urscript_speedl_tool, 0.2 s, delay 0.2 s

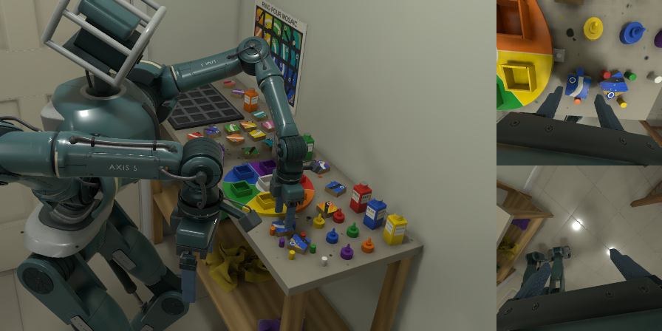R -39 623 661, 0 100 0, -17 0 -99, 110. L 157 868 1143, 0 100 0, 31 0 -95, 60. Base. Camera 923, 4 53 85, 100 -7 0

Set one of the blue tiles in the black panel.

speedl(in_tool([0.000, 0.000, 0.000, 0.00, 0.00, 0.00]), a=5) # right
rq_move(0) # right
speedl(in_tool([0.005, -0.026, 0.031, 0.00, 0.00, -0.02]), a=5) # left
rq_move(116) # left
set_base([0.000, 0.000, 0.00])
